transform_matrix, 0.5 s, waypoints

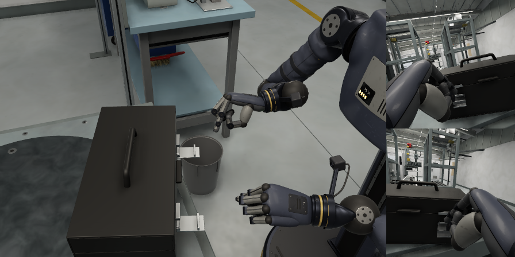R 482 -115 165, 74 25 -62, 64 -53 56, 0, tips 21 44 80, 17 47 124, 6 43 74, -10 40 66, -22 38 60. L 519 115 166, 58 -57 -59, -71 0 -70, 0, tips 22 -44 80, 18 -48 125, 6 -44 74, -10 -40 66, -22 -38 60. Camera 758 515 754, -24 -72 -65, -95 32 0
right matrix: 0.190 0.641 0.744 0.482 0.813 -0.527 0.247 -0.115 0.550 0.558 -0.621 0.165; gripper: 0.000; thumb: 0.021 0.044 0.080; index: 0.017 0.047 0.124; middle: 0.006 0.043 0.074; ring: -0.010 0.040 0.066; little: -0.022 0.038 0.060
left matrix: -0.400 -0.713 0.575 0.519 -0.822 0.001 -0.570 0.115 0.406 -0.701 -0.586 0.166; gripper: 0.000; thumb: 0.022 -0.044 0.080; index: 0.018 -0.048 0.125; middle: 0.006 -0.044 0.074; ring: -0.010 -0.040 0.066; little: -0.022 -0.038 0.060

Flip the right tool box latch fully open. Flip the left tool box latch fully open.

done
